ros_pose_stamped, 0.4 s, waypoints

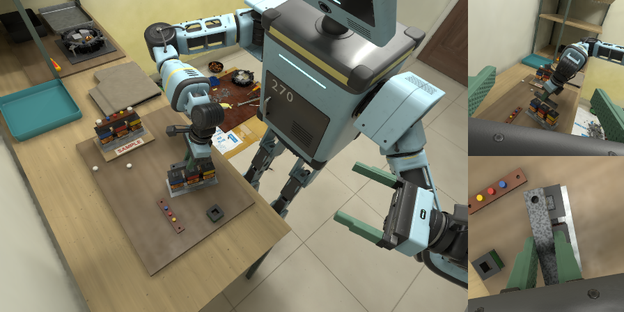R 426 -101 975, 29 -9 -95, -29 -96 0, 20. L 343 313 1305, 33 -94 -7, -94 -33 -1, 110. Base. Camera 683 326 1709, -44 -40 -81, -76 64 10
right_pose: {position: {x: 0.4257, y: -0.1015, z: 0.9746}, orientation: {x: 0.977, y: -0.148, z: 0.150, w: 0.022}}
right_gripper: {position: 0.0197}
left_pose: {position: {x: 0.3429, y: 0.3126, z: 1.3054}, orientation: {x: 0.594, y: -0.426, z: 0.559, w: 0.391}}
left_gripper: {position: 0.1100}
base: {forward: 0.0000, left: 0.0000, turn_left: 0.000}

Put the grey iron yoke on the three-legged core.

right_pose: {position: {x: 0.4218, y: -0.1085, z: 0.9735}, orientation: {x: 0.977, y: -0.152, z: 0.149, w: 0.022}}
right_gripper: {position: 0.0094}
left_pose: {position: {x: 0.3427, y: 0.3126, z: 1.3055}, orientation: {x: 0.594, y: -0.426, z: 0.559, w: 0.391}}
base: {forward: -0.0002, left: -0.0002, turn_left: 0.000}
